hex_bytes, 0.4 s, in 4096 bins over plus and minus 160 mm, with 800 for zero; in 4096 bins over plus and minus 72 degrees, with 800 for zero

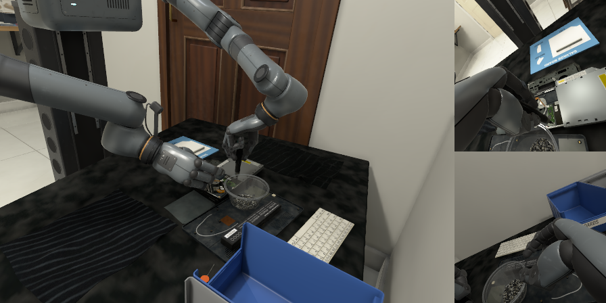R -8 326 562, 72 50 48, 55 -1 -83, 8, tips 17 29 123, 25 64 125, 6 44 75, -13 40 67. L 60 345 693, -1 100 0, 96 1 -28, 8, tips 16 -34 123, 24 -58 124, 6 -59 124, -14 -43 56. Base. Camera 960, 3 44 90, 100 -7 0

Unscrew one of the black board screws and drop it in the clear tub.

7FF8017FC800800800E9B8008008008008008008008008008008008007E87E08017EC7FA274FFF800800800800800800800800800800800800800800800
